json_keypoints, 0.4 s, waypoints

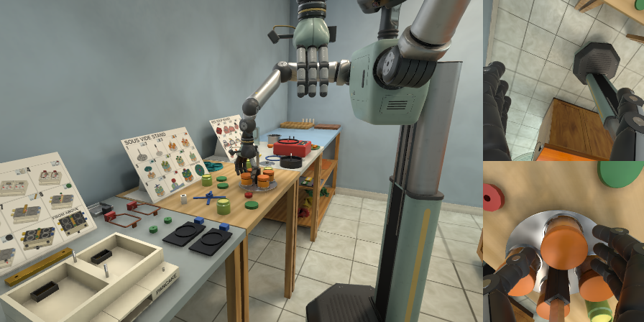R 577 -98 73, 2 -1 -100, 67 -74 2, 69, tips 0 -43 145, 23 41 146, 0 44 147, -23 41 147. L 367 424 461, 0 0 -100, 0 -100 0, 126, tips 0 76 145, 23 -74 147, 0 -74 147, -23 -74 147. Base. Camera 437 1074 466, 14 -95 -27, -99 -14 -2
{"right": {"points": [574.8, -96.6, 192.5, 547.3, -65.0, 71.6, 607.4, -130.7, 73.5], "thumb": [0.0, -43.2, 144.9], "index": [23.0, 41.4, 146.5], "middle": [0.0, 43.7, 146.6], "ring": [-23.0, 40.7, 146.5]}, "left": {"points": [367.1, 424.4, 580.8, 366.9, 351.1, 460.9, 366.8, 497.2, 460.6], "thumb": [0.0, 75.7, 144.9], "index": [23.0, -74.1, 146.5], "middle": [0.0, -74.1, 146.5], "ring": [-23.0, -74.1, 146.5]}, "base": [0.0, 0.0, 0.000]}

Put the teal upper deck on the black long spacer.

{"right": {"points": [582.6, -103.1, 215.7, 556.4, -72.9, 94.8, 613.9, -135.7, 96.7], "thumb": [0.0, -42.7, 144.4], "index": [23.0, 41.0, 146.5], "middle": [0.0, 41.1, 146.6], "ring": [-23.0, 40.9, 146.5]}, "left": {"points": [366.9, 424.5, 580.6, 366.8, 351.3, 460.7, 366.7, 497.4, 460.5]}, "base": [0.0, 0.0, -0.001]}
